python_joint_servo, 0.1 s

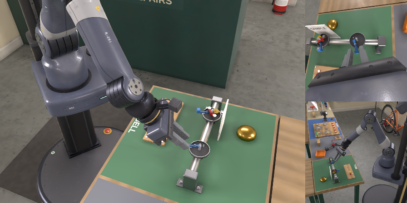R joints -10 37 100 -112 -31 -104, 551 194 936, 34 55 -76, 84 -54 -1, 23. Torso joints 513. Base. Camera 951 -97 1537, -65 33 -68, 47 88 -3
arm.servo_j([-0.166, 0.645, 1.742, -1.957, -0.549, -1.819])
arm.gripper.move(0.023)
torso.move(0.513)
base.move(0.000, 0.000, 0.000)

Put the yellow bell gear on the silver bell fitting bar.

arm.servo_j([-0.156, 0.609, 1.752, -2.000, -0.567, -1.779])
